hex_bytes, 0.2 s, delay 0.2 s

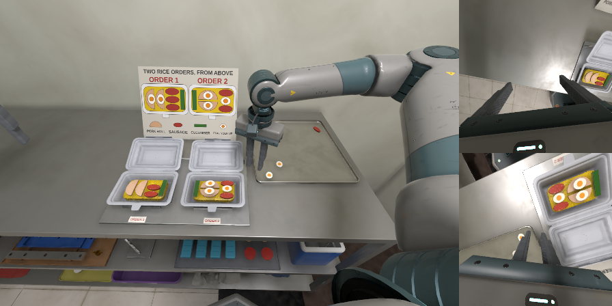R 86 445 410, 2 100 -1, -87 3 49, 27. L -595 294 337, 0 100 0, 95 0 33, 128. Base. Head -19 44. Camera 1347, 0 69 72, 100 0 0

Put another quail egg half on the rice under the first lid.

7D47AD8C77E7801795C9E7FE8067FD800800800000800800800800800
